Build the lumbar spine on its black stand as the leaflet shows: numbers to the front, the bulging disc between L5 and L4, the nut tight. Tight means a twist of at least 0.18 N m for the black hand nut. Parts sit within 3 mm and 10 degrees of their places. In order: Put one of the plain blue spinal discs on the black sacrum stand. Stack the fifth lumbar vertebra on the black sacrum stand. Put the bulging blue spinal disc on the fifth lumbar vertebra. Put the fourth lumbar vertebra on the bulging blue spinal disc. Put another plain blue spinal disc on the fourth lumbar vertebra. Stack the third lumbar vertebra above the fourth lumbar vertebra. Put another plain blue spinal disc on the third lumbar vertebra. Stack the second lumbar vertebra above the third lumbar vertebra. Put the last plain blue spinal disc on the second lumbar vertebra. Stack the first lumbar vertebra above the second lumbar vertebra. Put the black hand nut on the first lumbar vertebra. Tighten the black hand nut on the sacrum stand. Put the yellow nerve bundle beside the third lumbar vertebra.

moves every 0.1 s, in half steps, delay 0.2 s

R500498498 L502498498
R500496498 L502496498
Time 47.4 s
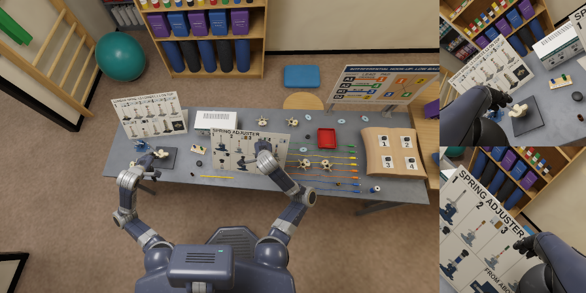C566 R509754342500600500497500600096t515488623i521606624m504606625r487607622l472604602e555761293 L383747330500600500503500400096t515512623i521394624m504394625r487393622l472396602e347757275

R502486498e500488500 L500486498e500488500
R502474498e500476500 L500474498e500476500
R499464496e500466500 L502462498e500466502
R499454496e498458502 L501454496e501458504
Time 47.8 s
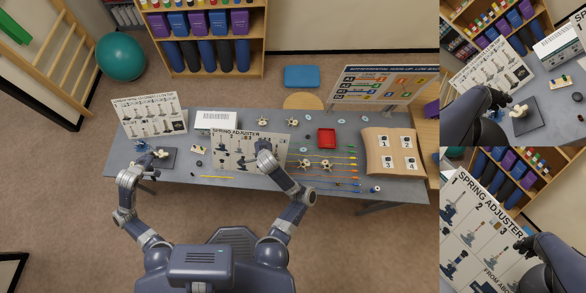C566 R509751342500600500497500600096t515488623i521606624m504606625r487607622l472604602e555760293 L383745330500600500503500400096t515512623i521394624m504394625r487393622l472396602e347756275

R500450498e497454505 L500452498e501454504
R502460498e498462502 L500460498e500462502
R502468498e500468500 L502466498e502468502
R502468498e500468498 L502466498e502468500
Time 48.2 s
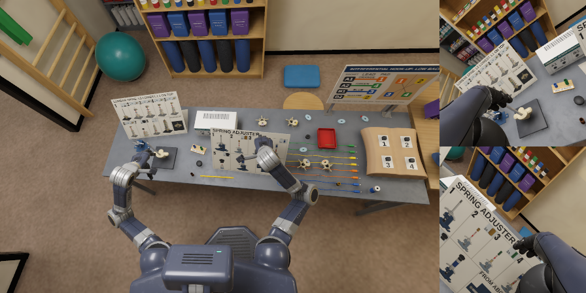C566 R509742341500600500497500600096t515488623i521606624m504606625r487607622l472604602e555751293 L383736330500600500503500400096t515512623i521394624m504394625r487393622l472396602e347747275

R500460498e500462500 L502460498e500460500
R500458498e500462500 L500460498e500462500
R502460498e500462500 L500460498e502462500
R502458498e500460500 L502456498e500458502
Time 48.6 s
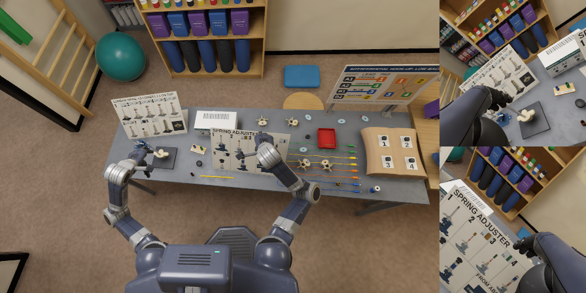C566 R509734342500600500497500600096t515488623i521606624m504606625r487607622l472604602e555743293 L383727330500600500503500400096t515512623i521394624m504394625r487393622l472396602e347739275

R500460498e500462500 L502460498e500462502
R500462498e498464500 L499462496e500464500
R500460498e498462500 L499460496e500462500
R501460496e500462500 L502460498e500462500
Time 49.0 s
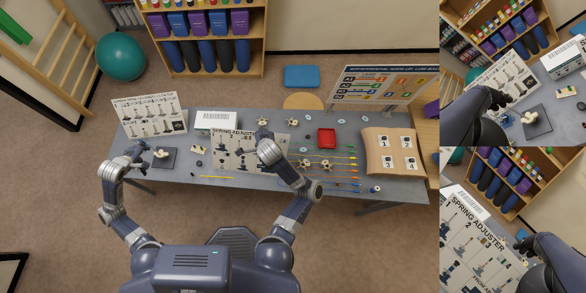C566 R509725342500600500497500600096t515488623i521606624m504606625r487607622l472604602e555734293 L383719330500600500503500400096t515512623i521394624m504394625r487393622l472396602e347730275

R501460496e500462500 L502460498e502462502
R502460498e500462500 L502460498e502462500
R500466498e502466498 L502466498e500466498
R500478498e501476496 L500478498e499476496
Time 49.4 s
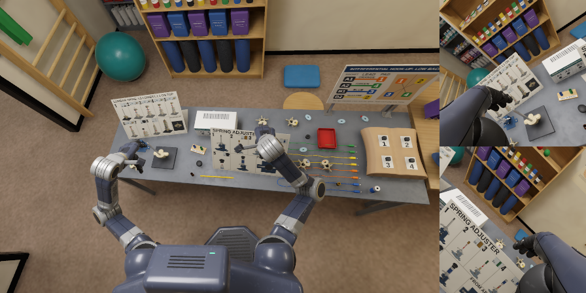C566 R509716342500600500497500600096t515488623i521606624m504606625r487607622l472604602e555725293 L383710330500600500503500400096t515512623i521394624m504394625r487393622l472396602e347721275

R502488498 L500488498
R502496498
hold
hold
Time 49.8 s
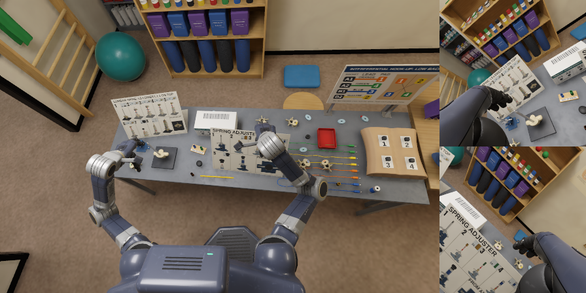C566 R509712341500600500497500600096t515488623i521606624m504606625r487607622l472604602e555720293 L383706330500600500503500400096t515512623i521394624m504394625r487393622l472396602e347716275

L501498496
hold
Ri499500500m500496500
Ri497500500m500476497r500484501l500495502
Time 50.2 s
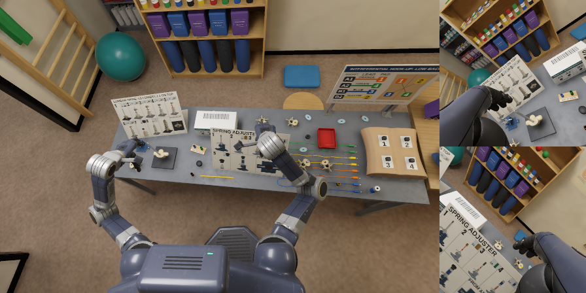C566 R509712342500600500497500600096t515488623i521606624m504606625r487607622l472604602e555720293 L383706330500600500503500400096t515512623i521394624m504394625r487393622l472396602e347716275

Ri496500500m501450480r500456492l502471507
Ri495500500m502446456r502439465l506443491
Rm502467457r503454448l507443463
Rm501489475l504469455
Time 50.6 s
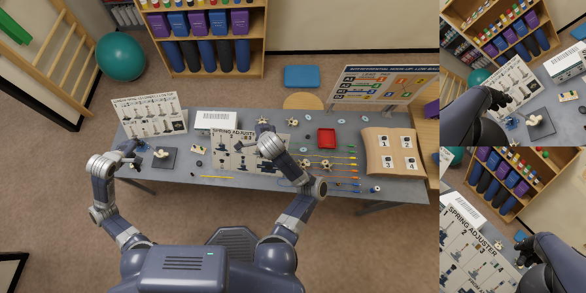C566 R509712342500600500497500600082t515488623i518605624m505565613r487573618l473584609e555720293 L383706330500600500503500400096t515512623i521394624m504394625r487393622l472396602e347716275

Rm500498493l501493468
Rm500499495l500500490
Rr500501496l501500496
Rr500501496
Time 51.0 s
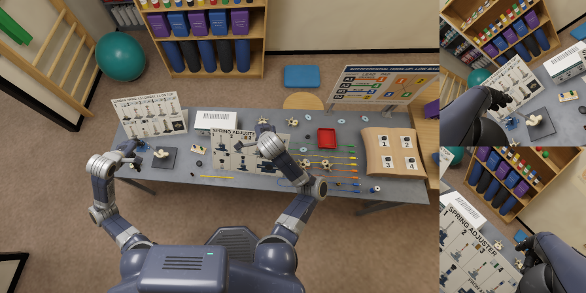C566 R509712342500600500497500600072t515488623i515605624m506544578r490540570l478539562e555720293 L383706330500600500503500400096t515512623i521394624m504394625r487393622l472396602e347716275

hold
hold
hold
R519510507501502506500t500504501i500491502e519506483
R542522519500506510500t500512502i500483502e539512465
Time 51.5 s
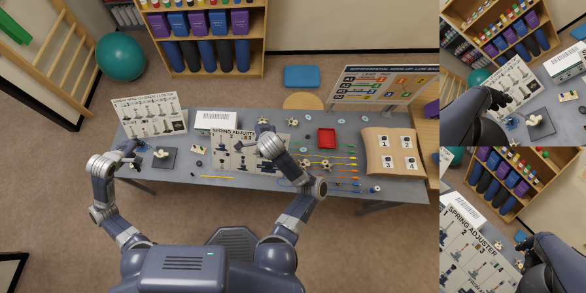C566 R509712342500600500497500600072t515488623i515605624m506544574r490540566l479539560e555720293 L383706330500600500503500400096t515512623i521394624m504394625r487393622l472396602e347716275

R564534530501508516500t500511501i500484501e554512446
R575540536501510520500t500512500i500489500e558514436
R582544539502512522500t500510500i500489500e539528443 L502498498
R582544539502512522500t500511500i500495500e519540456
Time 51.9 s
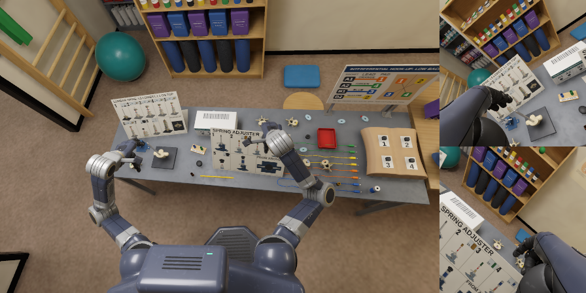C566 R517717346493600500500500600054t515498625i515590626m506544574r490540566l479539560e563722285 L383706330500600500503500400096t515512623i521394624m504394625r487393622l472396602e347716275

R580544539502510522500t500511500i500496500
R578544540503510520500t500502500i500497500l500500499
R571540535505510517500t500510499i501485498m500500498r500500498l500500498e489540486
R561534528503510516500t500503500i500498500m501500500r499500500l500501500
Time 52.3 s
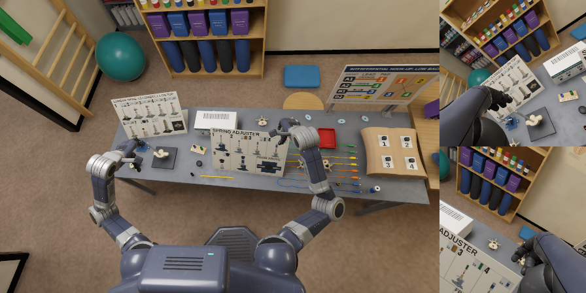C566 R534727355476597501509501600037t515511625i515581626m506544574r490540566l479539560e569729275 L383706330500600500503500400096t515512623i521394624m504394625r487393622l472396602e347716275

R546526521502508512500t500499500i500501500m500500501r500500501
R531516513503506508500t500499500i500506500m500500501r500500501l500500501
R513508506i500502500
hold
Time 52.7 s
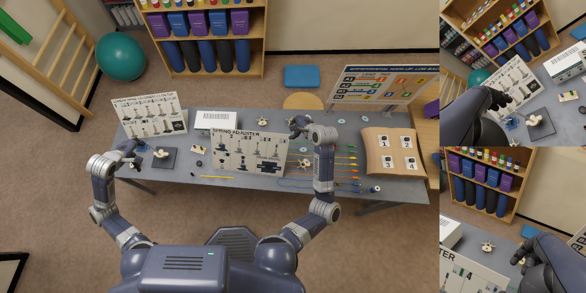C566 R548735362464593505515500599029t515515624i515576625m507544574r490540566l479539560e567735273 L383706330500600500503500400096t515512623i521394624m504394625r487393622l472396602e347716275

hold
R500498498500500500500
hold
hold
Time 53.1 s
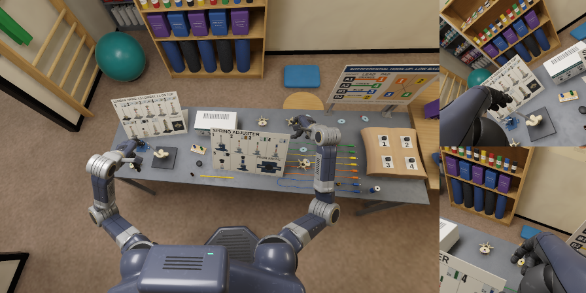C566 R550736364463593506517500599030t515515624i515578625m506544574r490540566l479539560e567736272 L383706330500600500503500400096t515512623i521394624m504394625r487393622l472396602e347716275

hold
hold
R499496494
hold
hold
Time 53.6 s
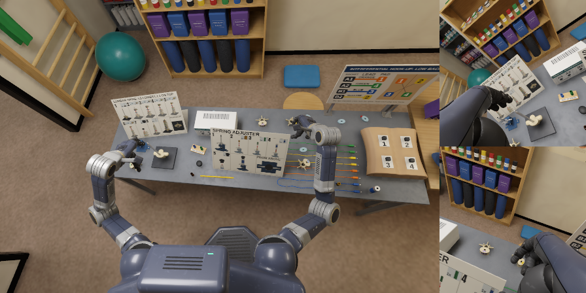C566 R550736364463593506517500599030t515515624i515578625m506544574r490540566l479539560e567736272 L383706330500600500503500400096t515512623i521394624m504394625r487393622l472396602e347716275

hold
R498498498e511488494
Re531468481
Re542452471
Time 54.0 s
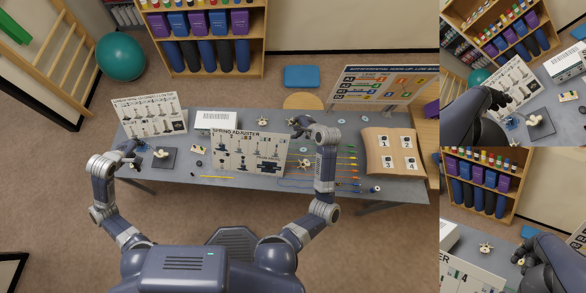C566 R550735363463593506517500599030t515515624i515578625m506544574r490540566l479539560e567736272 L383706330500600500503500400096t515512623i521394624m504394625r487393622l472396602e347716275

Re540444471
Re536442472
Re532436474
Re528432475
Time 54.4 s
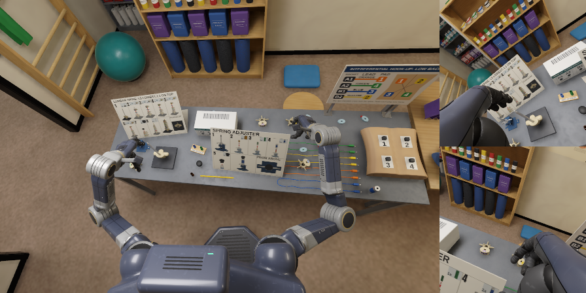C566 R549735363463593506517500599030t515515624i515578625m506544574r490540566l479539560e575726266 L383706330500600500503500400096t515512623i521394624m504394625r487393622l472396602e347716275

Re521428482
Re515428483
Re512426486
Re504424489
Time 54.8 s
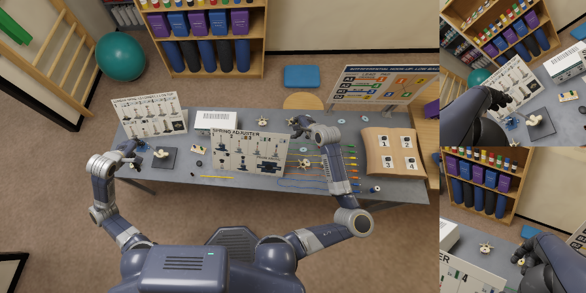C566 R549735363463593506517500599030t515515624i515578625m506544574r490540566l479539560e581711261 L383706330500600500503500400096t515512623i521394624m504394625r487393622l472396602e347716275

Re499424492
Re493426495
Re492446499
hold
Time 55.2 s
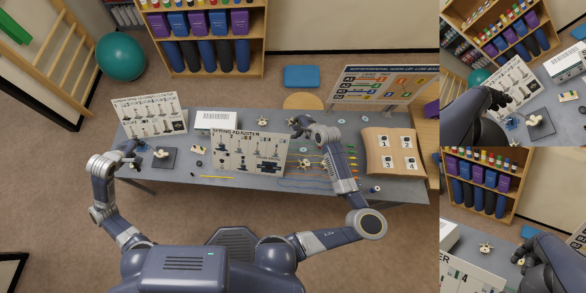C566 R550735363463593506517500599030t515515624i515578625m506544574r490540566l479539560e582694257 L383706330500600500503500400096t515512623i521394624m504394625r487393622l472396602e347716275

hold
hold
hold
Re501516506
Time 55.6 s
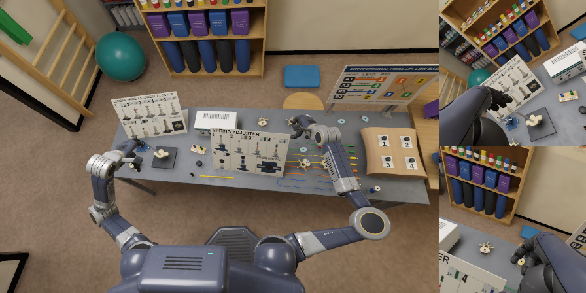C566 R550735363463593506517500599030t515515624i515578625m506544574r490540566l479539560e582687257 L383706330500600500503500400096t515512623i521394624m504394625r487393622l472396602e347716275

Re505534503
Re505546505
Re503540506
hold
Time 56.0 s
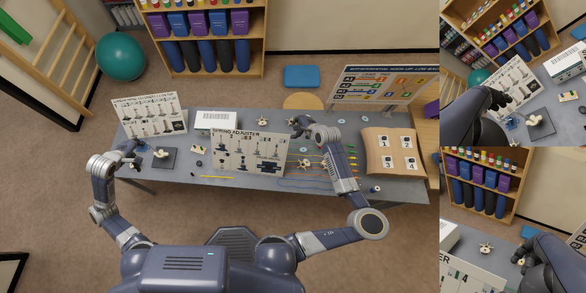C566 R550735363463593506517500599030t515515624i515578625m506544574r490540566l479539560e582691257 L383706330500600500503500400096t515512623i521394624m504394625r487393622l472396602e347716275

hold
hold
B502498504
B508495513
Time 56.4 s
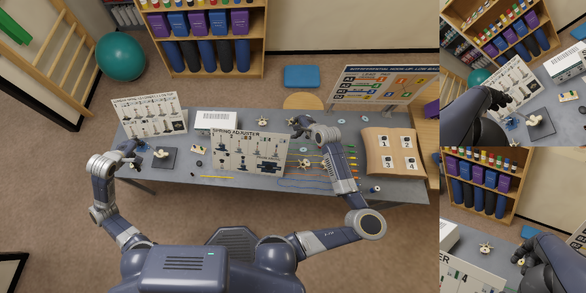C566 R550735363463593506517500599030t515515624i515578625m506544574r490540566l479539560e583696257 L383706330500600500503500400096t515512623i521394624m504394625r487393622l472396602e347716275

B515490526
B521485538
B527481548
B533478556
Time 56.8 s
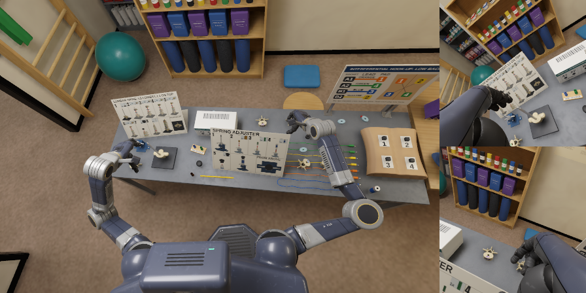C566 R543735372463593505511499599030t515515624i515578625m506544574r490540566l479539560e583696266 L379706330500600500509500400096t515512623i521394624m504394625r487393622l472396602e347716273

B538475564
B541474570
B543473573
B544472575
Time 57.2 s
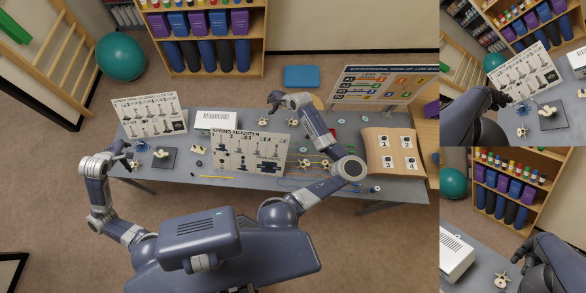C566 R522735402462593497493500600030t515515624i515578625m506544574r490540566l479539560e580696301 L369706330500600500527500404096t515512623i521394624m504394625r487393622l472396602e347716268

B543472575
B542474572
B539475567
B535477561
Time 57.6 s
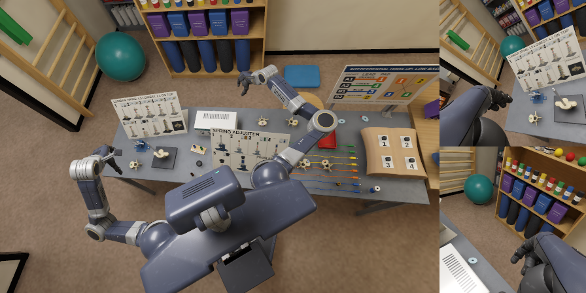C566 R488736432464593489470500595030t515515624i515578625m506544574r490540566l479539560e568696347 L355706326500600500548500412096t515512623i521394624m504394625r487393622l472396602e348716261

B531480553
B525483543
B518487532
B511492521
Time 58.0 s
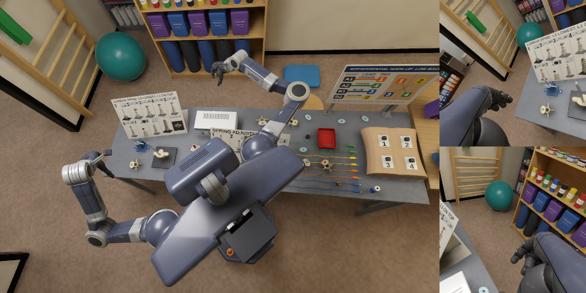C566 R457736449467593482453500588030t515515624i515578625m506544574r490540566l479539560e549696381 L345706322500600500563500423096t515512623i521394624m504394625r487393622l472396602e349716255

B505497509
hold
hold
hold
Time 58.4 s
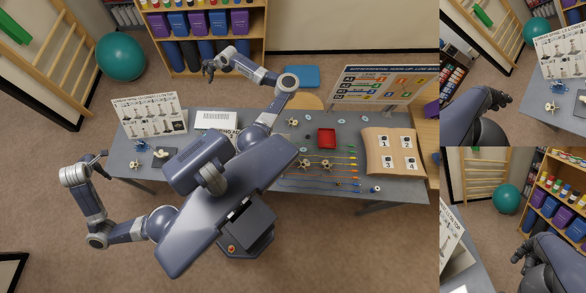C566 R447735452468593481449500586030t515515624i515578625m506544574r490540566l479539560e541696393 L342706319500600500567500426096t515512623i521394624m504394625r487393622l472396602e350716253

hold
hold
hold
hold
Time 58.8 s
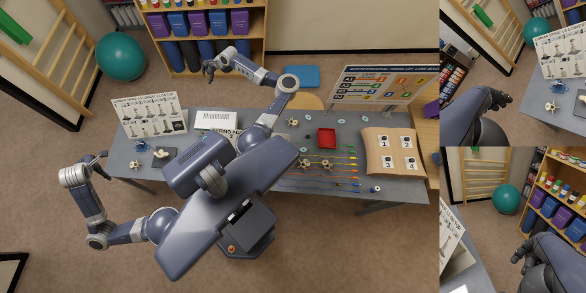C566 R447735452468593481449500586030t515515624i515578625m506544574r490540566l479539560e541696393 L342706319500600500567500426096t515512623i521394624m504394625r487393622l472396602e350716253

hold
R500522498
R500552498
R500578498500498500500e500540502 L500500500
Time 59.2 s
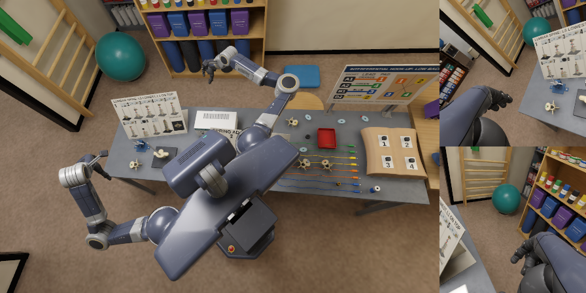C566 R448736452468593481449500586030t515515624i515578625m506544574r490540566l479539560e541696393 L342706319500600500567500426096t515512623i521394624m504394625r487393622l472396602e350716253

R500594500e496544503
R500600500500498500500e494556501
R500600498e488560502
R500600498502498500500e486558500
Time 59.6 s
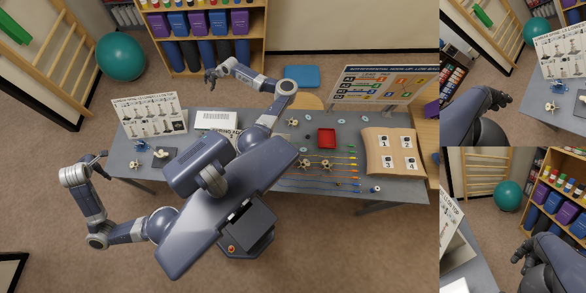C566 R447755452468593480448500585030t515515624i515578625m506544574r490540566l479539560e541704393 L342706319500600500567500426096t515512623i521394624m504394625r487393622l472396602e350716253

R500602498e486556498
R500602498e480556499
R500600500500498500500e477558496
R500600500e474562492
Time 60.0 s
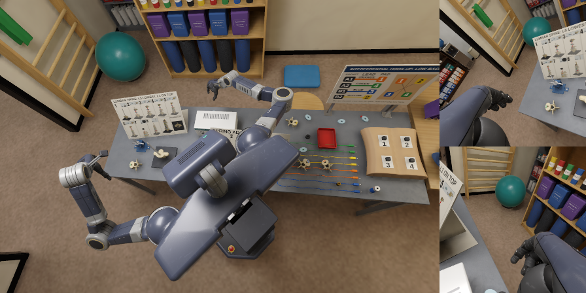C566 R447777452468593480447500585030t515515624i515578625m506544574r490540566l479539560e539717393 L342706319500600500567500426096t515512623i521394624m504394625r487393622l472396602e350716253

R500600498e472560490
R500590498e470554491
R500576500502498500500e470548491
R500556498e474536492
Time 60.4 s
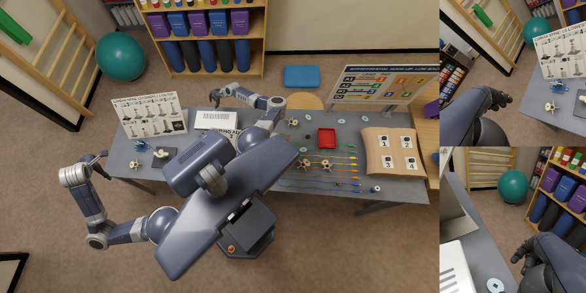C566 R446800453469593479446500584030t515515624i515578625m506544574r490540566l479539560e534730391 L342706319500600500567500426096t515512623i521394624m504394625r487393622l472396602e350716253

R502538498e481524495
R502518498
hold
R500498500
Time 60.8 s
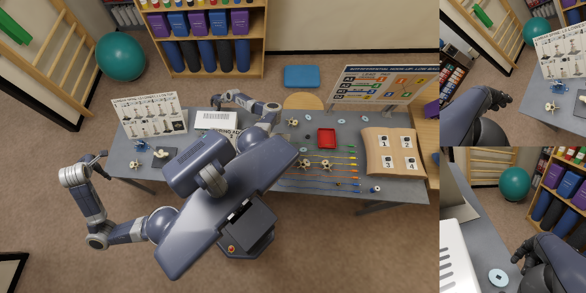C566 R446812452469593479445500583030t515515624i515578625m506544574r490540566l479539560e529739389 L342706319500600500567500426096t515512623i521394624m504394625r487393622l472396602e350716253

hold
hold
R498504498
R496512499
R491520497
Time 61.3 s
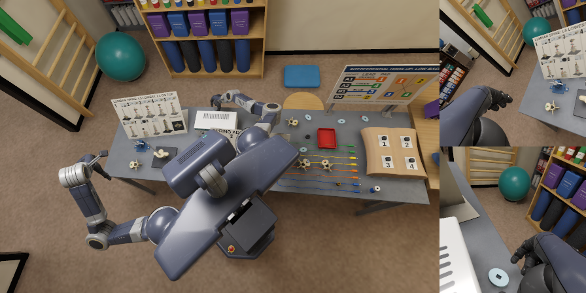C566 R446812453469593480445500584030t515515624i515578625m506544574r490540566l479539560e529739389 L342706319500600500567500426096t515512623i521394624m504394625r487393622l472396602e350716253

R489526498
R488528498
R488528498
R492524499
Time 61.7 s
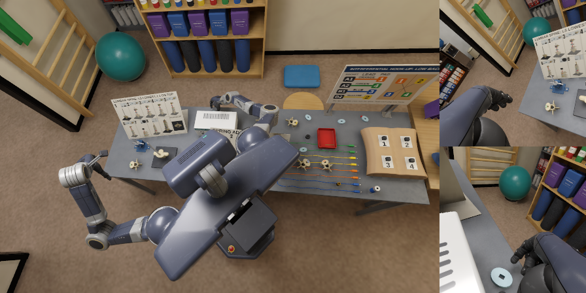C566 R444817453469593480445500583030t515515624i515578625m506544574r490540566l479539560e525742388 L342706319500600500567500426096t515512623i521394624m504394625r487393622l472396602e350716253

R494518499500500500500
R496512499
R498508498
hold
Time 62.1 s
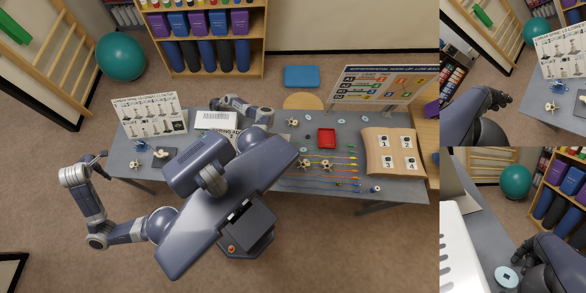C566 R442822453469593479445500583030t515515624i515578625m506544574r490540566l479539560e520745388 L342706319500600500567500426096t515512623i521394624m504394625r487393622l472396602e350716253

hold
hold
Rt500505500i500495500
hold
Ri500495500
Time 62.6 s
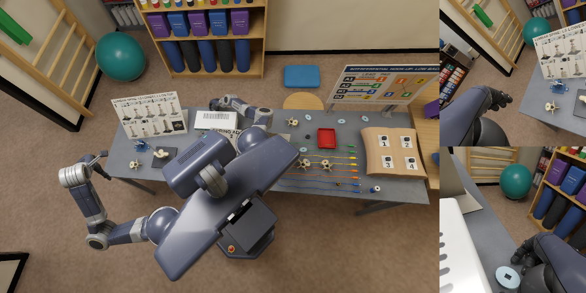C566 R442823453469593479445500583031t515515624i515578625m506544574r490540566l479539560e519746388 L342706319500600500567500426096t515512623i521394624m504394625r487393622l472396602e350716253

R500500498t500505500i500495500
Ri500495500
R502500498t499504500i499495500
Rt499505500i499495500
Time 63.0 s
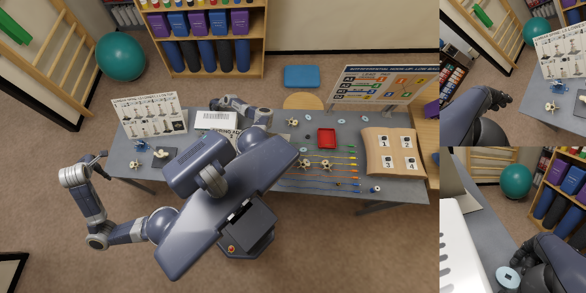C566 R442823453469593479445500583025t516518624i515572625m506544574r490540566l479539560e519746388 L342706319500600500567500426096t515512623i521394624m504394625r487393622l472396602e350716253

R502500498t499505500i500495500
Rt499505500i500494500
Rt499502500i500496500
Rt500505499i501495499r500500499l500500499
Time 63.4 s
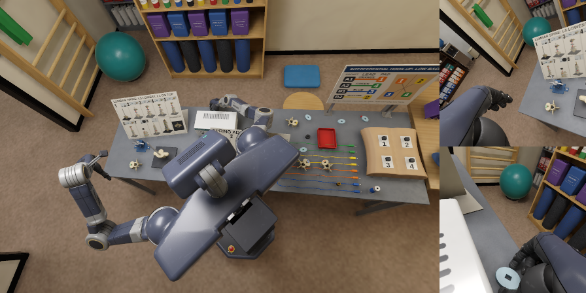C566 R441823453469593479445500583018t516522625i515567626m506544574r490540566l479539560e519746388 L342706319500600500567500426096t515512623i521394624m504394625r487393622l472396602e350716253

Rt500510498i501491497m500500497r500500497l500500497
Rl501500497
Rt500511498i501490498m500500497r500500497l501501497
Rm500500497r500500497l501501497
